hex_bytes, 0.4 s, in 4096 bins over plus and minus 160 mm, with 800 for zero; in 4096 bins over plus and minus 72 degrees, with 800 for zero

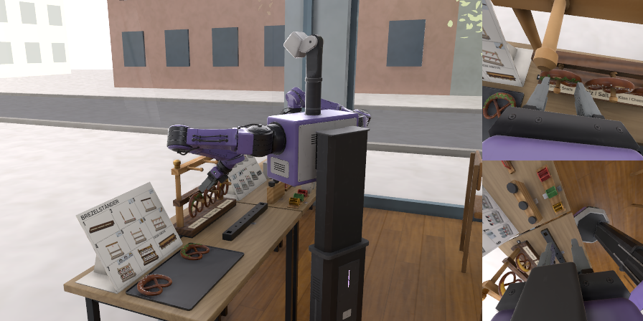R 260 420 2112, 0 100 0, 79 0 -61, 35. L -170 584 1845, -65 74 18, 39 11 91, 50. Base. Camera 792, 0 24 97, 100 1 0

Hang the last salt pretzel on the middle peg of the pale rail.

800800800800800800A1F6A12D99AF809663811790800800800
